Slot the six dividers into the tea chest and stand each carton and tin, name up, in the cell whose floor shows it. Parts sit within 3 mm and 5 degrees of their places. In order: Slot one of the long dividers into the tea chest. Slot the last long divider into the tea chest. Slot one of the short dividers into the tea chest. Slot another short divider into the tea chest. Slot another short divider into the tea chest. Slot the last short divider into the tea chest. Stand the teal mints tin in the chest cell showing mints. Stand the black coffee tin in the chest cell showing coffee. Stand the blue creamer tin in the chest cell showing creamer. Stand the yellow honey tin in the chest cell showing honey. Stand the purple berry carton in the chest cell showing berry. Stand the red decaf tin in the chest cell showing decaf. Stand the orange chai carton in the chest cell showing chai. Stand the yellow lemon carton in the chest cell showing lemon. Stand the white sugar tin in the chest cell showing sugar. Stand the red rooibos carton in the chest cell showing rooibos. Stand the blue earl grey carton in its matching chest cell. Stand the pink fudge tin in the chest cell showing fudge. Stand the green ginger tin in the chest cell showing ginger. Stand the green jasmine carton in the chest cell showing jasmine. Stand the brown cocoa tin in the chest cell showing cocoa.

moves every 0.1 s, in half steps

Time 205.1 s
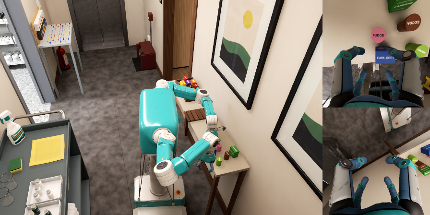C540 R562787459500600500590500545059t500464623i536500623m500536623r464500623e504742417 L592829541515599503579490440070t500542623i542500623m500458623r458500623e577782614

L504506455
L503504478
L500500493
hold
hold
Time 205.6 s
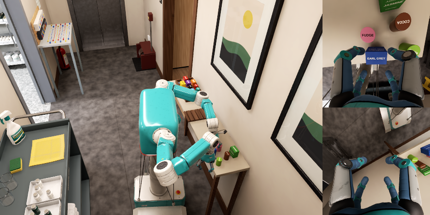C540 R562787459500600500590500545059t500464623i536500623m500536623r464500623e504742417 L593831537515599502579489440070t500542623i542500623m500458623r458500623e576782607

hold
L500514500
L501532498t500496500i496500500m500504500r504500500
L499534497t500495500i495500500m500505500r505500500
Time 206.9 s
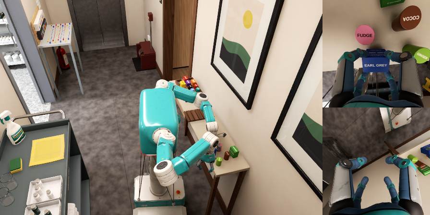C540 R562787459500600500590500545059t500464623i536500623m500536623r464500623e504742417 L593839537515599502579489440053t500533623i533500623m500467623r466500623e575786607

L499494502
L499480502
L500460500
L499426502
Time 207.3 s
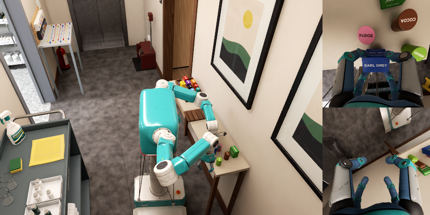C540 R562787459500600500590500545059t500464623i536500623m500536623r464500623e504742417 L593835537515599502579489440052t500533623i533500623m500467623r467500623e575783607

L496398509
L491392535501498498500e513434533
L486404563e516422565
L480436593e515438595
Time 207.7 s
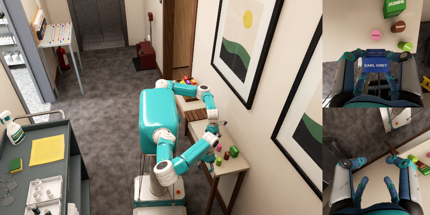C540 R562788459500600500590500545059t500464623i536500623m500536623r464500623e504742417 L591813544516599502580488441052t500533623i533500623m500467623r467500623e578769614

L476470617e509474618
L475488626502498501500e499478623
L474498627e488476625
L472500626
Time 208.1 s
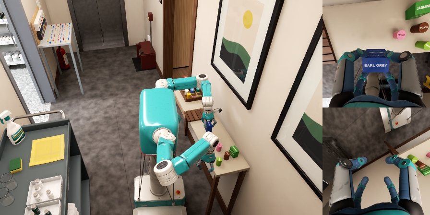C540 R563787459500600500589500545059t500464623i536500623m500536623r464500623e504742417 L586809571516599502580488441052t500533623i533500623m500467623r467500623e578762641

L472500626500498500500
L473498625
L473498625502498501500
L473498625502498501500
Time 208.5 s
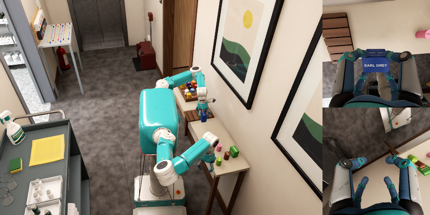C540 R562787459500600500590500545059t500464623i536500623m500536623r464500623e504742417 L580809598516599502581488442052t500533623i533500623m500467623r467500623e568763669

L475498626
L474498627502498501500
L473498625
L473498625500498500500
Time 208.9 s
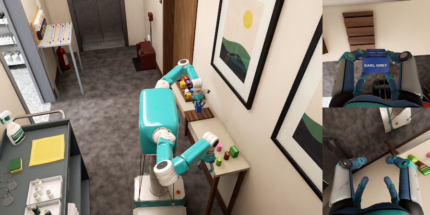C540 R562787459500600500590500545059t500464623i536500623m500536623r464500623e504742417 L574809626515599503582489443052t500533623i533500623m500467623r467500623e544761693

L475498626
L474496627503498499500
L473496625503498499500
L475496626
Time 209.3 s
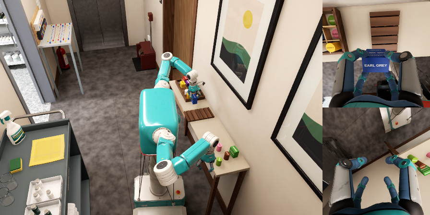C540 R562787459500600500590500545059t500464623i536500623m500536623r464500623e504742417 L568809654515599503582489444052t500533623i533500623m500467623r467500623e510750704

L475498626502498501500
L475498626
L475498626500498500500e420462472
L475496626501498498500
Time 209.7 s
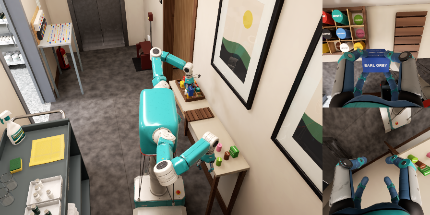C540 R562787459500600500590500545059t500464623i536500623m500536623r464500623e504742417 L562809682515599503583489446052t500533623i533500623m500467623r467500623e487738698

L475496626
L475498626
L475498626502498501500
L475498626
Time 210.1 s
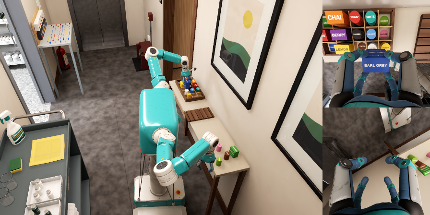C540 R562787459500600500590500545059t500464623i536500623m500536623r464500623e504742417 L556809710515599504584489447052t500533623i533500623m500467623r467500623e480735695

L475498626
L475500626500500500500e514520515
L473502625500498500500e521526519
L475512621
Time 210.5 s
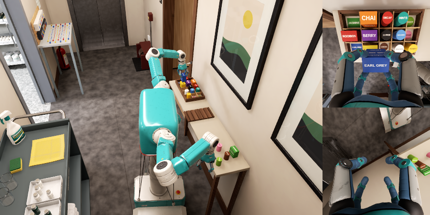C540 R562787459500600500590500545059t500464623i536500623m500536623r464500623e504742417 L550809737515599503585489448052t500533623i533500623m500467623r467500623e483739698

L477528615
L482552587
L489568555503498499500
L494558527
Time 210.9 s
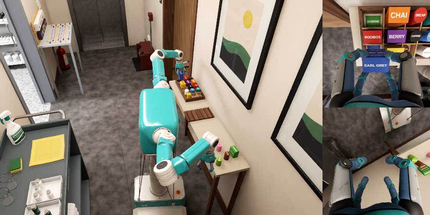C540 R562787459500600500590500545059t500464623i536500623m500536623r464500623e504742417 L546820756515599504585489448052t500533623i533500623m500467623r467500623e493746703

L497536508
L499516502
hold
hold
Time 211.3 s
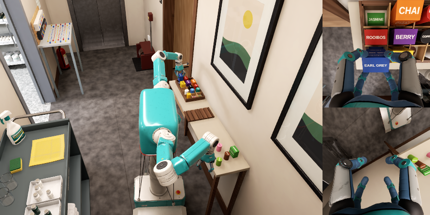C540 R562787459500600500590500545059t500464623i536500623m500536623r464500623e504742417 L546826758515599504585489448052t500533623i533500623m500467623r467500623e495748703

hold
hold
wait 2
L500508500496500502500
L500522500497498505500
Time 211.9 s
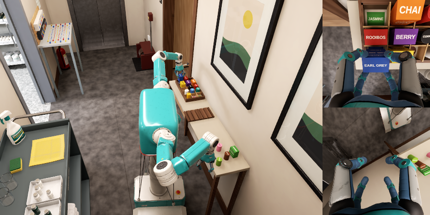C540 R562787459500600500590500545059t500464623i536500623m500536623r464500623e504742417 L546827758514599503585490449052t500533623i533500623m500467623r467500623e496748704

L502538501497498505500
L500544500
L498536499499500502500
L498522499t500494499i491500498m499510498r509500498
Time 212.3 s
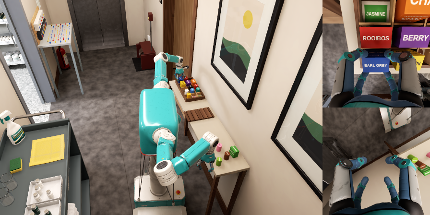C540 R562787459500600500590500545059t500464623i536500623m500536623r464500623e504742417 L546836758512599502586491450052t500533623i533500623m500467623r467500623e500752705

Lt500498499i497500499m500503499r503500499
Lt500501500i501500500m500499500r499500500
Lt500502500i502500500m500498500r498500500
Lt500503500i503500500m500497500r497500500
hold
